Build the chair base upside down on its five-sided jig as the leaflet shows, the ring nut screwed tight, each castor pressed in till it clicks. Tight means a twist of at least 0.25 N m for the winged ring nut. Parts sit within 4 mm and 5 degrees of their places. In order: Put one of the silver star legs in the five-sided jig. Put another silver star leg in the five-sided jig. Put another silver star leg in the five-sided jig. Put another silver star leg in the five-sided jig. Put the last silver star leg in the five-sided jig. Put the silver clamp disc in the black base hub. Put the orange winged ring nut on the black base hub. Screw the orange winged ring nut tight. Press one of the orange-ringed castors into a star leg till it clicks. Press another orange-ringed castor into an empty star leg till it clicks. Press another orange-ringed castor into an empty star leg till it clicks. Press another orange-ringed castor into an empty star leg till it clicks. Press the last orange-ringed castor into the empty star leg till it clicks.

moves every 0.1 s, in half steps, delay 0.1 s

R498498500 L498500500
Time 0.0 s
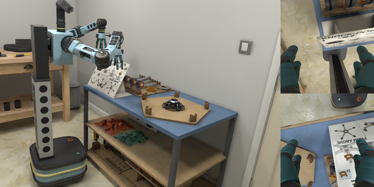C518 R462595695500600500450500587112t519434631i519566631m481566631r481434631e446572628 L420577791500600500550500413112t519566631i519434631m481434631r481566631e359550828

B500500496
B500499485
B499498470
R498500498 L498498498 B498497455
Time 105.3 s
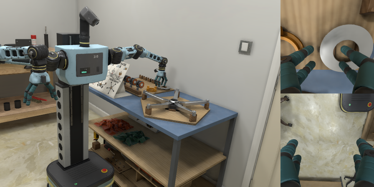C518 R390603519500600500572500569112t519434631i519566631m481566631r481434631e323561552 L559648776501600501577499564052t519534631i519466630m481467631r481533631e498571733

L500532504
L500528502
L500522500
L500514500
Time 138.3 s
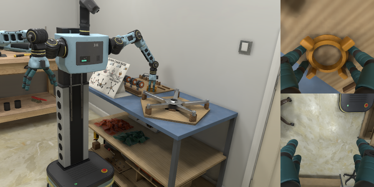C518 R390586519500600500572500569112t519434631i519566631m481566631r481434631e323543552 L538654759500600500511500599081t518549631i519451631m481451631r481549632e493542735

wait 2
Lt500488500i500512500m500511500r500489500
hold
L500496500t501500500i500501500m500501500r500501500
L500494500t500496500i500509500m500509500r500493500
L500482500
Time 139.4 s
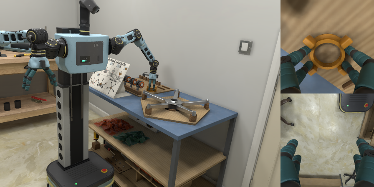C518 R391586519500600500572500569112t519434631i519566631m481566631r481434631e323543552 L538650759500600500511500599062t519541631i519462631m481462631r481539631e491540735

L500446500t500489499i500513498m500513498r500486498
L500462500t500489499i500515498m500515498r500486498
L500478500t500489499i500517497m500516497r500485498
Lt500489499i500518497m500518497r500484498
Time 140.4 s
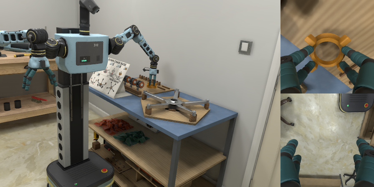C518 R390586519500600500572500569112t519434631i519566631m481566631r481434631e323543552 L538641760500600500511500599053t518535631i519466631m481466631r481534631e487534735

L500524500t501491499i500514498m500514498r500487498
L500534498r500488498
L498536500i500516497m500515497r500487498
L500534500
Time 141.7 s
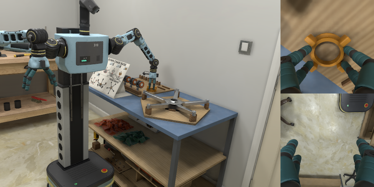C518 R390586519500600500572500569112t519434631i519566631m481566631r481434631e323543552 L538649760500600500511500599064t518541631i519460631m481460631r481540631e490539735

Li500499500m500498500
Lm500501500
Lt500499500
L498502500
L498506500
L498512500
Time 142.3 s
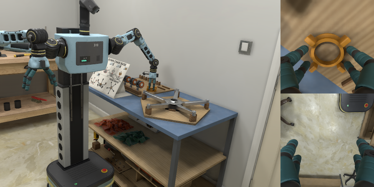C518 R390586519500600500572500569112t519434631i519566631m481566631r481434631e323543552 L538649760500600500511500599074t518545631i519455631m481455631r481545631e490539735

L498518500
L498520502
L500518500
L500514500
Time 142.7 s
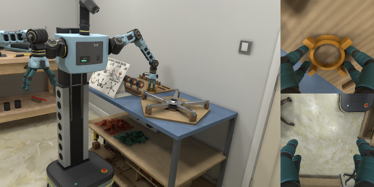C518 R390586519500600500572500569112t519434631i519566631m481566631r481434631e323543552 L538652760500600500511500599073t518545631i519455631m481455631r481545631e491541735

L498508500
L498504500
hold
hold
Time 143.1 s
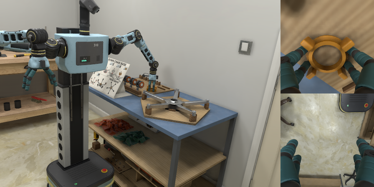C518 R390586519500600500572500569112t519434631i519566631m481566631r481434631e323543552 L538653760501600500511500599073t518545631i519455631m481455631r481545631e492542735

Lt500494500i500505500m500506500r500494500
Lt500496500m500505500r500495500
Lt500494500i500509500m500510500r500491500
Lt500493500i500512500m500512500r500488500
Lt500491499i500513499m500513499r500487499
Lt500490500i500513499m500515499r500485499
Lt500490499i500513498m500517498r500483498
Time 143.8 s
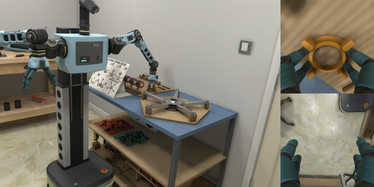C518 R390586519500600500572500569112t519434631i519566631m481566631r481434631e323543552 L538653760500600500511500599062t518539631i519461631m481460631r481541631e492542735

Lt500489499i500515498m500518498
Lt500488499i500517498m500519498r500481498
Lt500487499i500518498m500521498r500480498
L500498500i500520497m500522497r500478497
L500492500t500485498i500521496m500524496r500477496
L500482500i500523496m500525496r500475496
L498468500t500484498i500524496m500527496r500474496
L498452500t500483498i500526495m500528495r500473495
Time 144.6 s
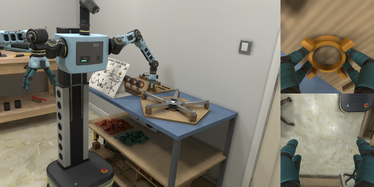C518 R391586519500600500572500569112t519434631i519566631m481566631r481434631e323543552 L538652760500600500511500599061t518539631i519461631m481459631r481541631e492541735

L498444500t500482497i500527494m500529494r500471494e474468504
L498442500t500481497i500528494m500531494r500470494
L498448500t500480497i500530494m500532493r500468494
L500460500t500479497i500531493m500533493r500467493
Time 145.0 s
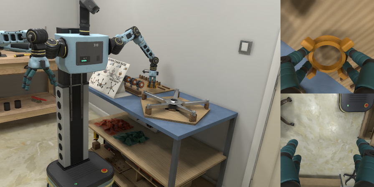C518 R390586519500600500572500569112t519434631i519566631m481566631r481434631e323543552 L538644760501600500511500599061t519539631i519461631m481460631r481541631e488536735

L500474500
L500486500
hold
hold
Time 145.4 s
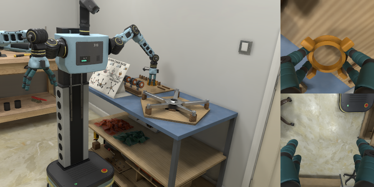C518 R390586519500600500572500569112t519434631i519566631m481566631r481434631e323543552 L538639760500600500511500599061t519539631i519461631m481459631r481541631e486533735

hold
L503498490500498500500
L506498474500496500500
L517494447500494500500
L527492420500490500500
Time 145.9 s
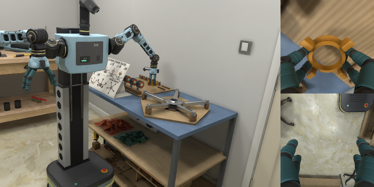C518 R390586519500600500572500569112t519434631i519566631m481566631r481434631e323543552 L538639758500600500510500600061t519539631i519461631m481459631r481541631e487533735

L538488389498488500500
L548488364498486500500e537476471
L552486348498484500500e543482468
L554486340498482500500e547488466
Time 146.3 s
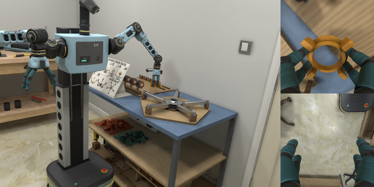C518 R390586519500600500572500569112t519434631i519566631m481566631r481434631e323543552 L545638740500600500503500600061t519538631i519461631m481460631r481541631e491528731

L555486336498482500500e549496466
L557484336498482500500e551506466
L557484336498482500500e553520469
L557484336498480500500e555532471
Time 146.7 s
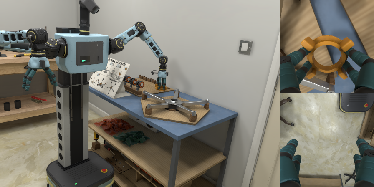C518 R391586519500600500572500569112t519434631i519566631m481566631r481434631e323543552 L554635715500600500494500600061t519538631i519461631m481460631r481541631e499527726

L555486336498480500500e557548473
L555486338498480498500e556568477
L554486344498482498500
L551488352498484498500
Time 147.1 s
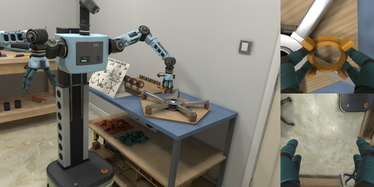C518 R391586519500600500572500569112t519434631i519566631m481566631r481434631e323544552 L564633689500600501483499599061t519538631i519461631m481459631r481541631e508534721

L546492372498486498500
L538498393498486498500
L527504420498488498500
L519510443
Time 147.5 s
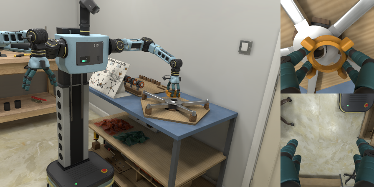C518 R391586519500600500572500569112t519434631i519566631m481566631r481434631e323544552 L571633668500600500475500597060t519538631i519461631m481460631r481540631e516553718

L511512467498496498500
L506514482
hold
hold
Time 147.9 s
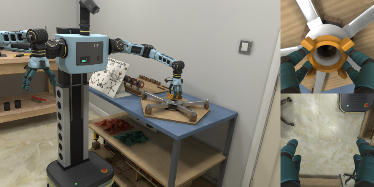C518 R391586519500600500572500569112t519434631i519566631m481566631r481434631e323544552 L573635663500600500473500596060t519538631i519461631m481460631r481540631e518565714

hold
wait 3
L496498504
hold
hold
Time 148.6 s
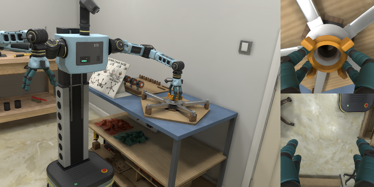C518 R391586519500600500572500569112t519434631i519566631m481566631r481434631e323544552 L573635662500600499473501596061t519538631i519461631m481459631r481540631e518566714

L498498502
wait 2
L498500502
L498502500
L498506500
L498508500
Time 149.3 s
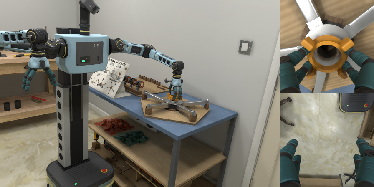C518 R391586519500600500572500569112t519434631i519566631m481566631r481434631e323544552 L573635663500600499473501596061t519538631i519461631m481459631r481540631e518566714

L498512500
L498514500
L498514500
L498512502
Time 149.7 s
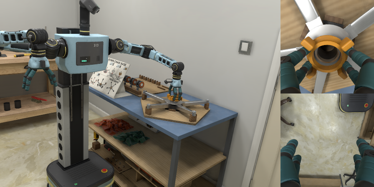C518 R391586519500600500572500569112t519434631i519566631m481566631r481434631e323544552 L573637662500600499473501596061t519538631i519461631m481459631r481540631e518567714

L498508502
hold
L498504502
hold
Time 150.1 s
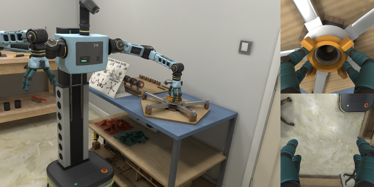C518 R390586519500600500572500569112t519434631i519566631m481566631r481434631e323544552 L573638662500600500473500596061t520538631i519461631m481460631r481540631e518568713

hold
L498504500500506500500
L498504500500514500500
L498502502500532500500
L498502502500554500500
L498502502500582500500
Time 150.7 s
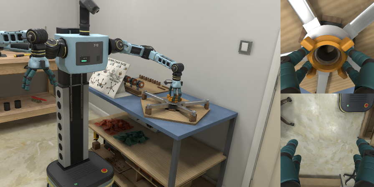C518 R390586519500600500572500569112t519434631i519566631m481566631r481434631e323544552 L573638662500600500482500598061t520538631i519461631m481460631r481540631e518568713

L498502500500608498500
L498502500500628498500
L498502500500642500500
L498502500500648500500
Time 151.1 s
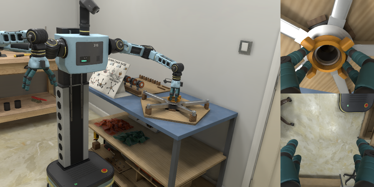C518 R390586519500600500572500569112t519434631i519566631m481566631r481434631e323544552 L573639663500600499539500592061t520538631i519461631m481460631r481540631e518567713

L498502500500650500500
L498502500498650500500
L496502498500650500500
L496502498500652500500
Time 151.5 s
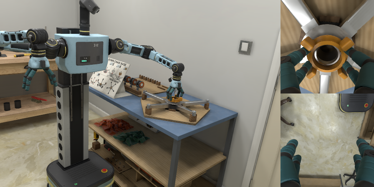C518 R391586519500600500572500569112t519434631i519566631m481566631r481434631e323544552 L573639663499600499594501534061t520538631i519461631m481460631r481540631e518567713

L496502498500652500500
L496502498498652500500
L494502497498650500500
L494502497498650500500
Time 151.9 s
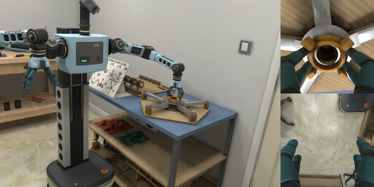C518 R391586519500600500572500569112t519434631i519566631m481566631r481434631e323544552 L574639663499600500589501454061t520538631i519461631m481460631r481540631e518568713

L494502497500650500500
L494502499500652500500
L494502499500652500500
L494502499500652502500
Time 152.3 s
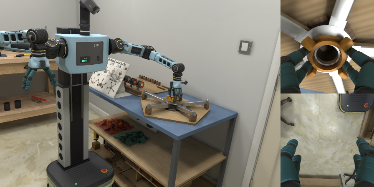C518 R391586519500600500572500569112t519434631i519566631m481566631r481434631e323544552 L574639663500600501526501403061t520538631i519461631m481460631r481540631e518568712

L492502499500652502500
L492502499500650502500
L494502501500650500500
L494502501500650500500
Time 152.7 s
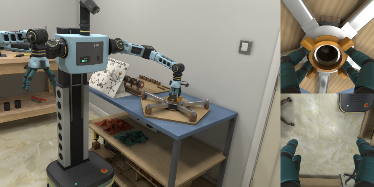C518 R391586519500600500572500569112t519434631i519566631m481566631r481434631e323544552 L574639662500600501446500416061t520538631i519461631m481460631r481540631e518567712

L494502501500650500500
L494502501502648500500
L494502501502642500500
L496502504502626500500
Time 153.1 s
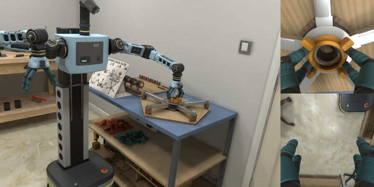C518 R391586519500600500572500569112t519434631i519566631m481566631r481434631e323544552 L573639662500600500402500481061t520538631i519461631m481460631r481540631e518567713

L496502504500606500500
L496502504500576500500
L496502502500550500500
L496502502500528500500
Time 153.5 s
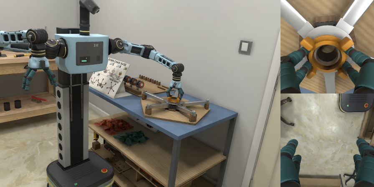C518 R390586519500600500572500569112t519434631i519566631m481566631r481434631e323544552 L573639662500600500407500536061t520538631i519461631m481459631r481540631e518566713

hold
hold
hold
hold
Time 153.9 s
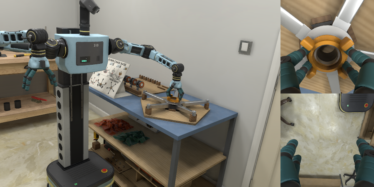C518 R391586519500600500572500569112t519434631i519566631m481566631r481434631e323544552 L573639662500600500410500544061t520538631i519461631m481460631r481540631e518566713

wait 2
L498500502t499480496
L498494502t499486498i500524496m500526496r500475496
L498486502500498500500t499497500i500508499m500509499r500492499
L498474502500492500500t499505500i500497500m500498500r500503500
L496460502500480500500t499507500i500495500m500496500r500505500
L496454502500454500500t499507500i500494500m500495500
L496462502500428500500t499504500
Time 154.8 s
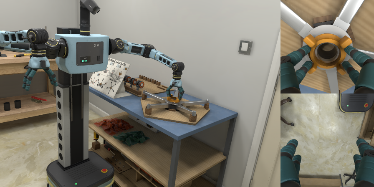C518 R391586519500600500572500569112t519434631i519566631m481566631r481434631e323544552 L573635663500600500408500538068t519543631i519459631m481458631r481542631e518565713

L498476500500400500500t500501500i500498500m500499500r500501500
L500486500500376500500t500499500
L500492502500360500500
L498496502500348500500
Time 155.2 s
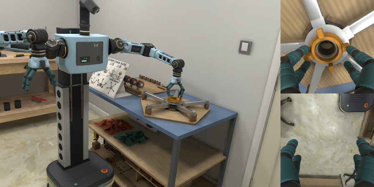C518 R391586519500600500572500569112t519434631i519566631m481566631r481434631e323544552 L573632662500600500401500484073t519545631i519456631m481456631r481544631e518563714

L498498502500344500500
L498500502500342500500
L498500502500342500500
L498500500500342500500
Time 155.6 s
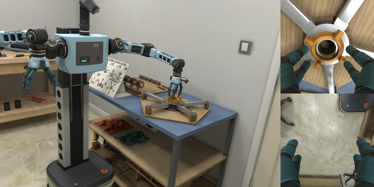C518 R390586519500600500572500569112t519434631i519566631m481566631r481434631e323544552 L573631663500600501447500415072t519544631i519456631m481456631r481544631e518563714

L498498500500340500500
L498498500500340500500
L498498502500340500500
L498498502500342500500
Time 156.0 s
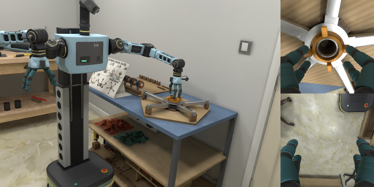C518 R391586519500600500572500569112t519434631i519566631m481566631r481434631e323544552 L573631662499600500532501405072t519544631i519456631m481456631r481544631e518564714

L500498502500342500500
L500498500500342500500
L498500500500340500500
L498500500500340500500
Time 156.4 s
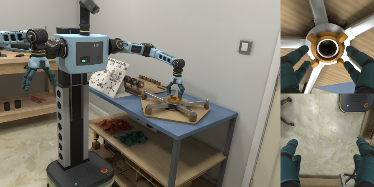C518 R391586519500600500572500569112t519434631i519566631m481566631r481434631e323544552 L573631662499600500593501463072t519544631i519456631m481456631r481544631e518564714

L498500502500340500500
L498498502500342500500
L498498502500354500500
L498498502500370500500
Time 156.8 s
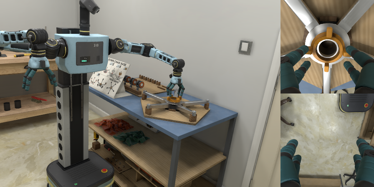C518 R391586519500600500572500569112t519434631i519566631m481566631r481434631e323544552 L573631662500600500588500548072t519544631i519456631m481456631r481544631e518563714

L498498502498398500500
L498498502498428500500
L498498502500458500500
hold
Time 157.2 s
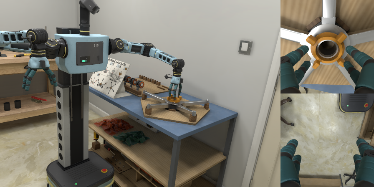C518 R391586519500600500572500569112t519434631i519566631m481566631r481434631e323544552 L573631663501600499549500587072t519544631i519456631m481456631r481544631e518563714

hold
hold
hold
L498504500
L498512500498498500500
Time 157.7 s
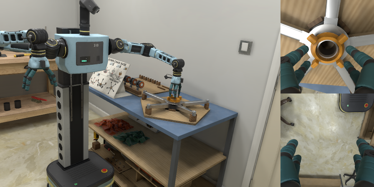C518 R391586519500600500572500569112t519434631i519566631m481566631r481434631e323544552 L573631663500600500544500590072t519544631i519456631m481456631r481544631e518563714

L498522500
L498532502500500500500
L498536502500510500500
L498536502500526500500
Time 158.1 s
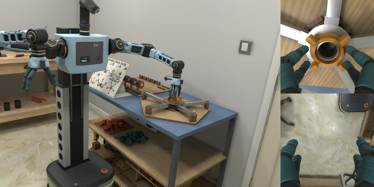C518 R391586519500600500572500569112t519434631i519566631m481566631r481434631e323544552 L573635662500600499544501590072t519544631i519456631m481456631r481544631e518564714

L500526502500550500500
L498516500500576500500
L498506500500602498500
L498502500500622498500i500501500
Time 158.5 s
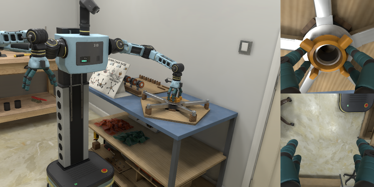C518 R391586519500600500572500569112t519434631i519566631m481566631r481434631e323544552 L573639662500600499568501574073t519544631i519455631m481456631r481544631e518567713

L498500502500636498500
L498500502500644500500
L498500500500648500500r500499500
L498500500500648500500
